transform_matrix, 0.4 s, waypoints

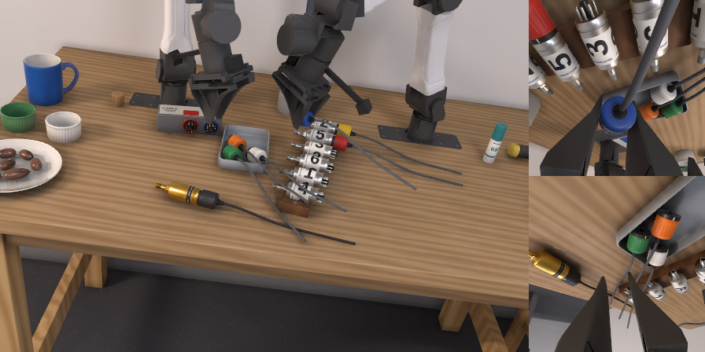R 305 -184 113, 21 32 -92, -82 57 1, 25. L 248 -5 95, -18 -27 -95, 77 -63 4, 31. Camera 1295 -109 637, -84 3 -55, -4 99 13
right matrix: -0.530 -0.822 0.209 0.305 -0.757 0.570 0.321 -0.184 -0.383 0.012 -0.924 0.113; gripper: 0.025
left matrix: 0.608 0.774 -0.176 0.248 0.726 -0.632 -0.272 -0.005 -0.322 0.038 -0.946 0.095; gripper: 0.031

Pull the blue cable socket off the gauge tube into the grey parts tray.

right matrix: -0.592 -0.773 0.229 0.320 -0.716 0.634 0.292 -0.222 -0.371 0.009 -0.929 0.114
left matrix: 0.820 0.517 -0.243 0.245 0.446 -0.845 -0.294 -0.069 -0.358 0.133 -0.924 0.096; gripper: 0.026
